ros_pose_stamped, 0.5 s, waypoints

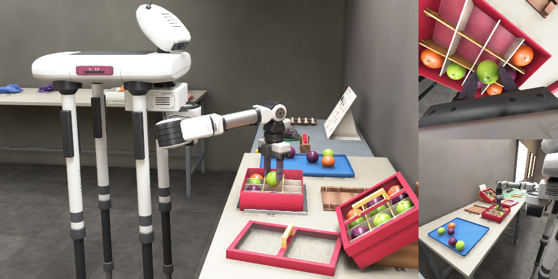R 584 -184 947, 0 1 -100, 69 -73 0, 47. Base. Camera 595 -1858 1481, -13 96 -24, 99 13 -1
pose: {position: {x: 0.5842, y: -0.1839, z: 0.9469}, orientation: {x: -0.929, y: -0.369, z: -0.001, w: 0.003}}
gripper: {position: 0.0472}
base: {forward: 0.0000, left: 0.0000, turn_left: 0.000}

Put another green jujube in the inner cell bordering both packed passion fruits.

pose: {position: {x: 0.5839, y: -0.1835, z: 0.9185}, orientation: {x: -0.929, y: -0.369, z: -0.004, w: 0.004}}
gripper: {position: 0.0448}
base: {forward: 0.0000, left: -0.0002, turn_left: 0.000}
